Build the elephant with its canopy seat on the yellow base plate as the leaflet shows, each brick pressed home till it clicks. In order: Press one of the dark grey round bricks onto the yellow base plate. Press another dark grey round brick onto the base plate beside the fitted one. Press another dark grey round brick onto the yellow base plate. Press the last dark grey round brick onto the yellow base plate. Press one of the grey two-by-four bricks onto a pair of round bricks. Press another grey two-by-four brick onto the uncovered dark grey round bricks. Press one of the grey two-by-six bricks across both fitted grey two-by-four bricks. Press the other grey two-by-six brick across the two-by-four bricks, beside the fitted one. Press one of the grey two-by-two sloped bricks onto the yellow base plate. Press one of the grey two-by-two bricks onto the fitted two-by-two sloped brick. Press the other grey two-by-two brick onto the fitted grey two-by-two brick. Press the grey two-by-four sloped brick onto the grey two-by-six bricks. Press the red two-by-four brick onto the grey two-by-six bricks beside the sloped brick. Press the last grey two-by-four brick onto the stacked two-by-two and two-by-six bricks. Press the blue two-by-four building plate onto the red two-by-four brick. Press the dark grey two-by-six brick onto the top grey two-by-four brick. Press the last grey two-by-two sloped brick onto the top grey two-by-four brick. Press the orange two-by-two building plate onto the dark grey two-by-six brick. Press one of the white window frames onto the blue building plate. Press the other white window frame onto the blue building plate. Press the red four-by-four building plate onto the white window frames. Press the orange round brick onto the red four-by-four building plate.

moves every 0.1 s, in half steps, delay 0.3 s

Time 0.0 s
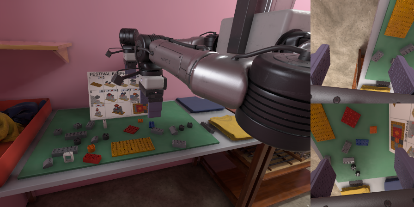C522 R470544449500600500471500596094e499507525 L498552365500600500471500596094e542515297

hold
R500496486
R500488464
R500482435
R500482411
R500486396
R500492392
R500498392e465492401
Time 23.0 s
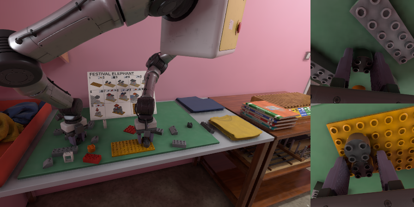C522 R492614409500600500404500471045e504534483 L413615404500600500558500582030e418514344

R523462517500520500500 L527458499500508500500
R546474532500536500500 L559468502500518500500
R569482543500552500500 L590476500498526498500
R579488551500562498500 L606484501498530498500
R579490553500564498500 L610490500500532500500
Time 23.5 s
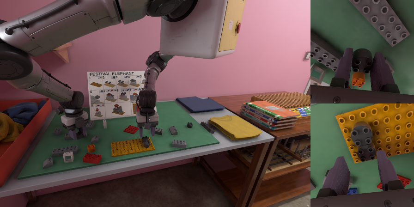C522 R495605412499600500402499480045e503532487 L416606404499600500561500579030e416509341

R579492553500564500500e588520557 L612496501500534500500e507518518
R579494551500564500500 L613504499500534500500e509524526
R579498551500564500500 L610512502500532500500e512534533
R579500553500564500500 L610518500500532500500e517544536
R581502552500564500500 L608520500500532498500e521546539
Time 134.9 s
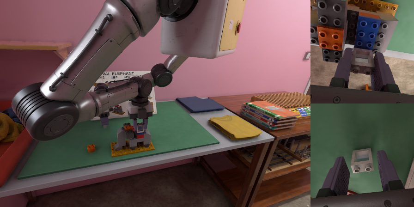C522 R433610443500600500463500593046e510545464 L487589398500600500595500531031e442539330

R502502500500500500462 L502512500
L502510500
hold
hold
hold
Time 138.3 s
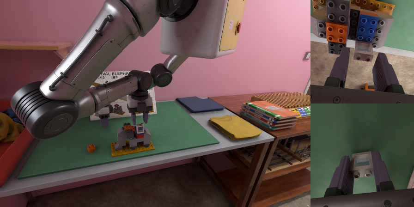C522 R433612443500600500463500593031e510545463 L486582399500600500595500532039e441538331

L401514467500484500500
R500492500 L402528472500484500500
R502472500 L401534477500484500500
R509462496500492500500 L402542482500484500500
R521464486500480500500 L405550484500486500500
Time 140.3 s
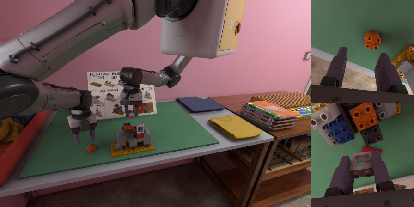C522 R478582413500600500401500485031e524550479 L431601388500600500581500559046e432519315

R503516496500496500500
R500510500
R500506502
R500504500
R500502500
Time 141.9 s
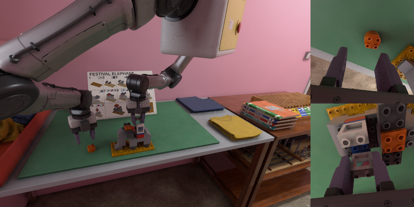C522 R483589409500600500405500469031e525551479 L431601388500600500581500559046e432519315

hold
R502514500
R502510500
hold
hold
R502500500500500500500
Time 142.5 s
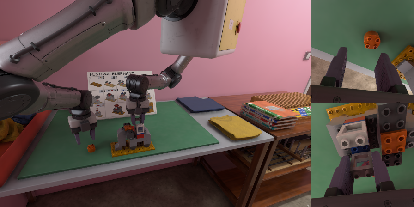C522 R483589409500600500405500469031e525551479 L431601389500600500581500559046e432519315

R502494500
hold
R500500502
R500506500
R500508500
R500510500
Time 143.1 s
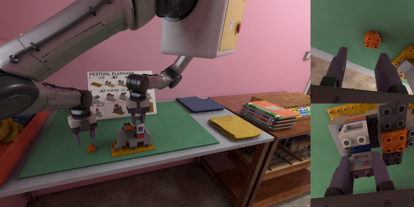C522 R484588409500600500405500469031e525551479 L431601388500600500581500559046e432519315

R500510500
R500512500
hold
R500506500
R500502500
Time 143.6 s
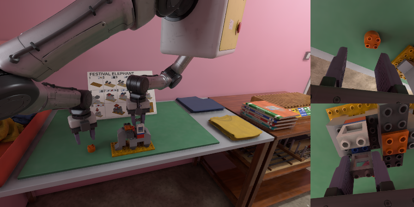C522 R483590409500600500405500469031e525551479 L431601388500600500581500559046e432519315

hold
hold
R500502500500500500510
R500502500500500500508
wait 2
R500482500 L507512507
R500452500 L516534524
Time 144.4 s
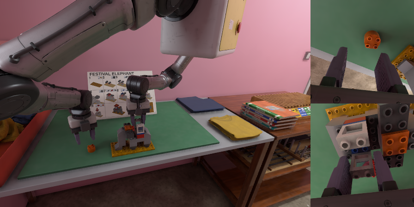C522 R483590409500600500405500469036e526551479 L431601388500600500581500559046e432519315

R498440508500504500500 L521538529
R491452523500514500500e489490514
R484474540500528500539e489482532 L502504502
R475488554500542500500e492476547
R472514566500548500500e510488543
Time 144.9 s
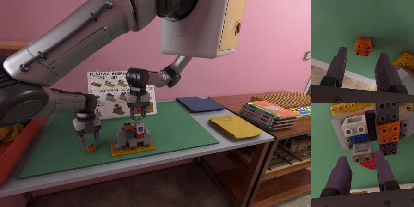C522 R483581410500600500404500471039e524550479 L434606393501600500581500559046e433524319

R475550562500546498500e531504529
R478574557500544498500
R477582552500542500500
R479580551500536502500
R482576545502532500500
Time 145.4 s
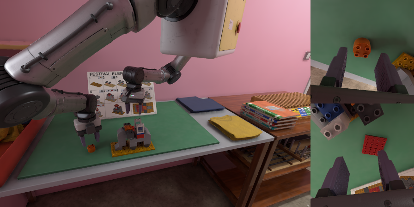C522 R477585425500600500400500509052e525547489 L434606393500600500581500559046e433524319

R487562534502526500500
R490542520500518502500
R496522511500508502500
R499508506
R500502500500500500500
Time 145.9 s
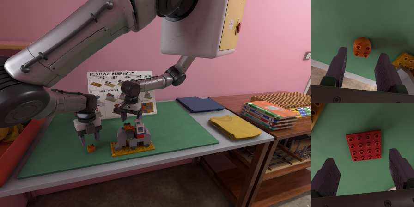C522 R472604436500600500407500538078e533551489 L434606392500600500581500559046e433524319

hold
R500500500
R500510500 L500508500
R500528500 L500522500
R500540500 L502532498
R500540500 L502536498
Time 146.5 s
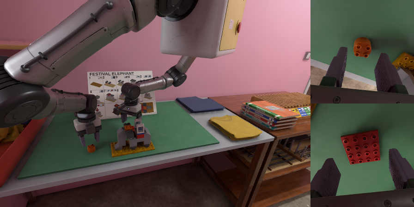C522 R472606437500600500408500540078e534551489 L433606393500600500581500559046e433524319

R500534500 L500532500e502510511
R500524500 L500522502
R500514500 L498512502
hold
R500502500
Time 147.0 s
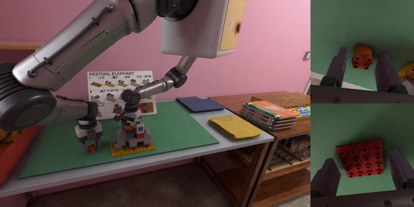C522 R472615437500600500408500539078e535552487 L434614392501600500581500559046e435527321

R500500500500500500460 L500500500500500500460
R500500500500500500460 L500500500500500500460
R500500500500500500460 L500500500500500500460
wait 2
R500500500500500500460 L500500500500500500462
R500500500500500500460
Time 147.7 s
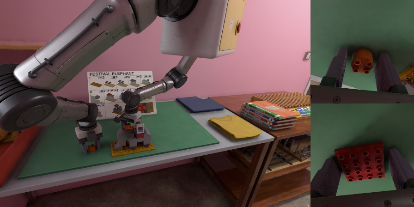C522 R472617437500600500408500539078e535553486 L434615393500600500581500559046e435528322

R500500500500500500490
R500500500500500500490
R500500500500500500490
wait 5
R500480500
R500460500500502500500
R501448494500506500500
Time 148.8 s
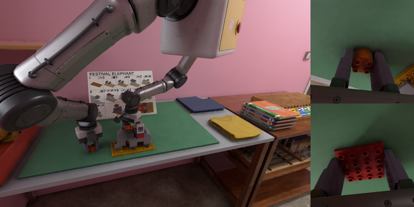C522 R472617437500600500408500539063e535553486 L434615393500600500581500559030e435528322

R505444485500510500500
R510426471500518500500
R513408466500524500500
R514398462500526498500
R516400460500528498500
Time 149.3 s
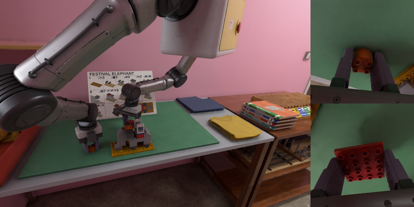C522 R473605435500600500410500545063e535552488 L434615393500600500581500559030e435528322

R518412455500534500500e485506466
R521430447500538500500e473500472
R526460434500546498500e467494473
R530490426500554498500e470496469
R530510424500554500500e478500467
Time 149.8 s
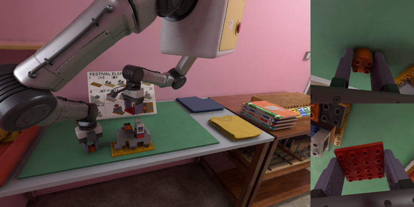C522 R476582426499600500424500564063e533553482 L434615393500600500581500559030e435528322

R526516432498548500500e484502468
R520516451498536500500e491502474
R512514470500522500500e497502483
R507512487500510500500e500502492
R501508496e502500498
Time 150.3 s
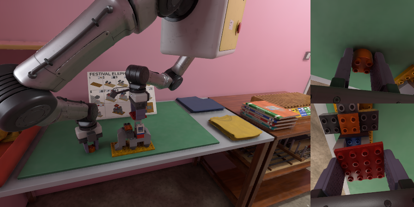C522 R483579408500600500459500591063e526553474 L434615392500600500581500559030e435528322

R500506500e502500500
R500506500
hold
hold
hold
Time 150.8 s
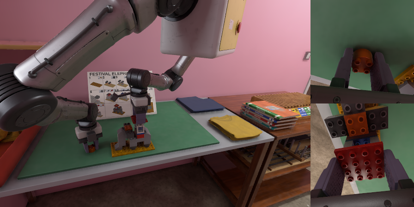C522 R485582404500600500469500595063e526553472 L434615393500600500581500559030e435528322

R500504502
R500508502
R500510500
R500510500
R500514500
R500516500
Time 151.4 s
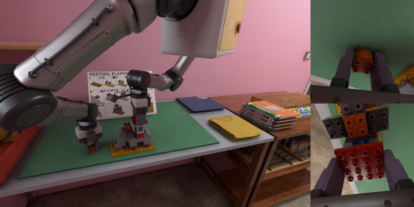C522 R485583404500600500468500595063e526553472 L434615393500600500581500559030e435528322

R500518500
R500514500500502500500
R500508500
R500504500
R500502500
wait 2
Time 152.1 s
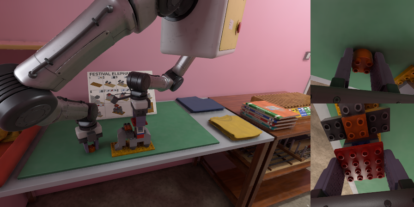C522 R485585404500600500468500595063e527554472 L434615393500600500581500559030e435528322

R500502500500500500510
R500502500500500500508
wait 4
R500488500 L500490500
R500468500e485492505 L500472500
R507460507e477484522 L506456501
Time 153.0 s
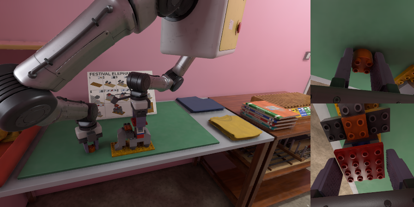C522 R485585404500600500469500595071e527554472 L434615393500600500581500559030e435528322

R520466522e481480541 L522452504500504500500
R542476541e491474565 L543444511500508500500
R563482560e495462591 L561430513500510500500
R571486570e497450605 L567418514500510500500
R575490573e512454602 L570414517500512500500
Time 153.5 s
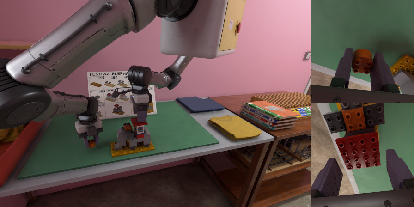C522 R487578405500600500469500595071e523551476 L435607393500600500582500558030e434525320

R577496573e541470588 L578422518500514500500
R579502573e565482581 L590436519500516500500
R573508570 L600452521500516498500
R560512566 L603460523498518498500
R547514551 L597470526498518500500
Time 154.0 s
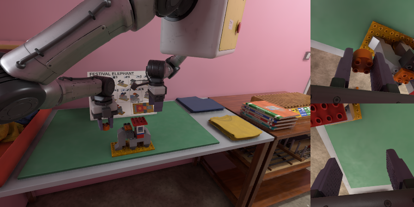C522 R505575423500600500469500595071e526541501 L453587397500600500587500549030e432523319

R536512532 L588486530500516500500
R521508515 L571498523500512500500
R507502504 L548500504500508500500
R500500500 L526502495500504500500
L511506494
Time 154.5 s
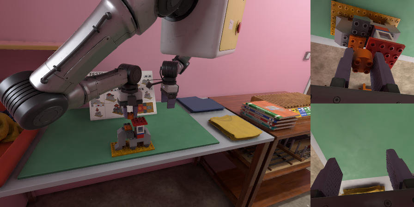C522 R520578438500600500469500595071e543537516 L478578403500600500594500535030e436534333

L504508499
L500506502
L498504500
L498502500
hold
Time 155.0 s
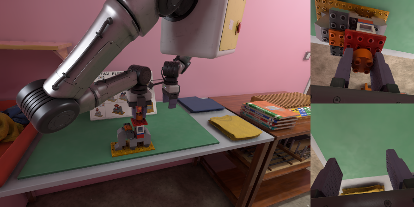C522 R521578438500600500469500595071e544537516 L485579403500600500595500532030e439539337

hold
L502504502
L502508502500502500500
L502510502e495498503
L500510500
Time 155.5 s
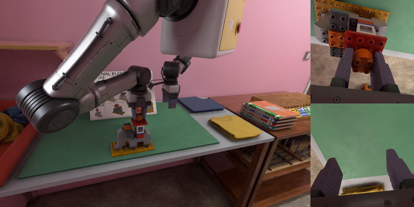C522 R521578438500600500469500595071e544537516 L485579404500600500595500532030e439539336

L498512500
L500516500
L500518500
L500514500
L500510500
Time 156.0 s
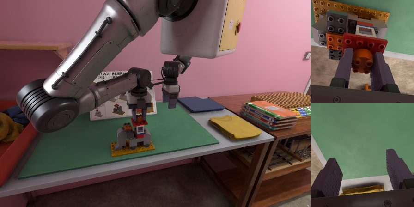C522 R521578438500600500469500595071e544537516 L485581404500600500595500531030e439538337

R502500500 L500504500
L500502500
hold
hold
L500502500500500500515
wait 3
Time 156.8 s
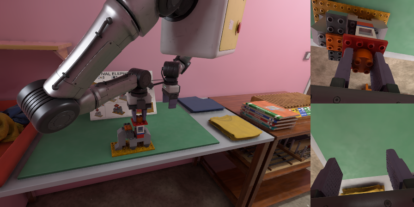C522 R521578438500600500469500595071e544537516 L485582404500600500595500531030e439539337

hold
hold
L500486498
L500464500
L486454507
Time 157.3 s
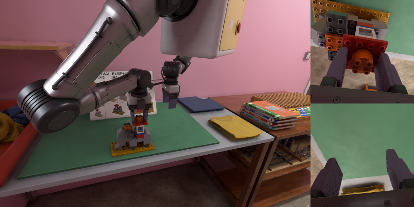C522 R521578438500600500469500595071e544537516 L485582404500600500595500531045e439539337

L466464517
L437476520500500500505
L408484510
L391488486
L388492457
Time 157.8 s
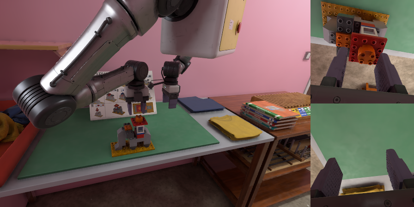C522 R521578438500600500469500595071e544537516 L481574406500600500595500531045e436536338

L400496432
L413500415e495414395
L428506401
L443508390
L465512384
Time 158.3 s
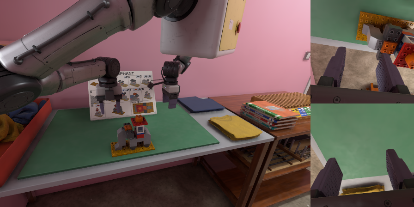C522 R521578438500600500469500595071e544537516 L454571397500600500595500531050e429520322

L484516380
L505518387
L527518401
L538518426
L536514454
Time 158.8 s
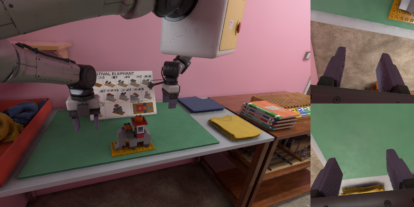C522 R521578438500600500469500595071e544537516 L443574370500600500595500531050e435497295

L522508480
L509504496
hold
hold
hold
